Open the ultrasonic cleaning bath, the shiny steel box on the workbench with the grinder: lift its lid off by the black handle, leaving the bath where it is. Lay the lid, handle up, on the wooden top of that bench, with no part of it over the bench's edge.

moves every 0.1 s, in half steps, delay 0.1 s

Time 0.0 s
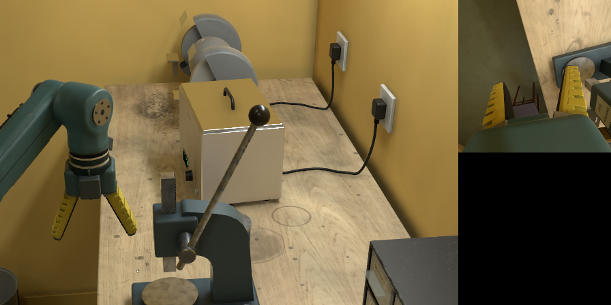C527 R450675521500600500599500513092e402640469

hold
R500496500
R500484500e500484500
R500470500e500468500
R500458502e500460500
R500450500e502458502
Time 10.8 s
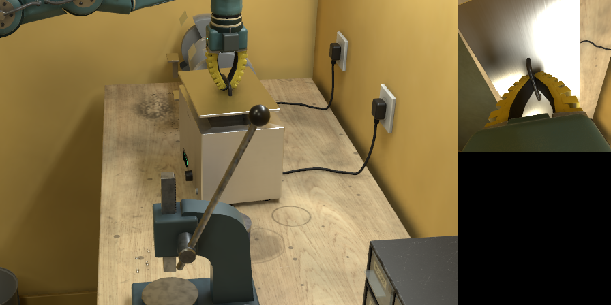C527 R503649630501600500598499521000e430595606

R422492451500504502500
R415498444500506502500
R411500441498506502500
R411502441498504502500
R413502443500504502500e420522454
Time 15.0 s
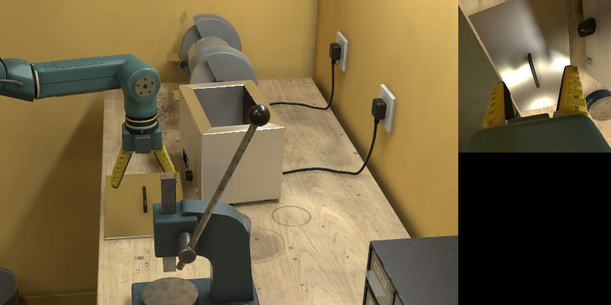C527 R463691601501600500599499513091e390625583

R502436500
R500448500
R500462500
R500476500
R500488500
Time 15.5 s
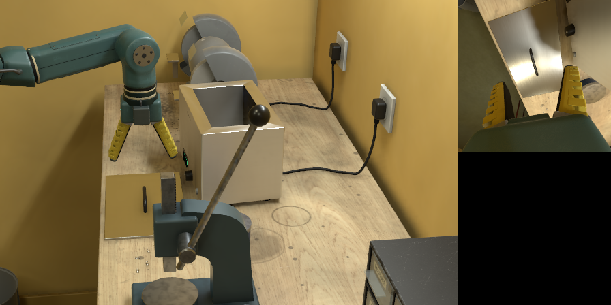C527 R463678601501600500599499513091e390622583

hold
hold
hold
hold
hold
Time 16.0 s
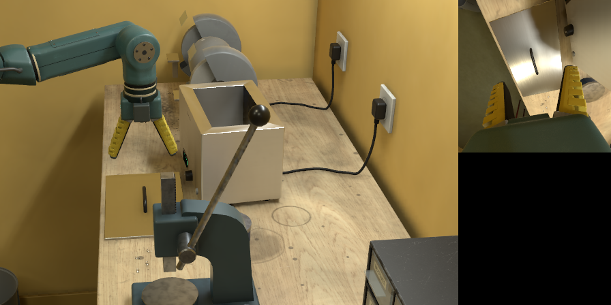C527 R463678601500600500599500513091e390622583

hold
hold
hold
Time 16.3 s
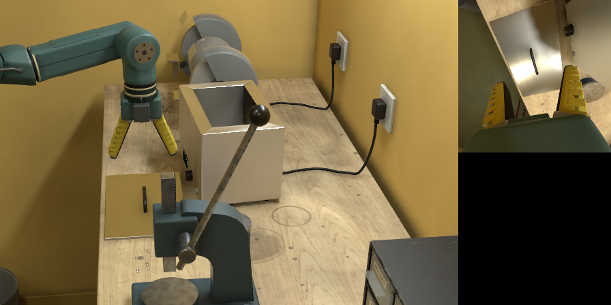C527 R463678601500600500599500513091e390622583

hold
hold
hold
hold
hold
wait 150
done
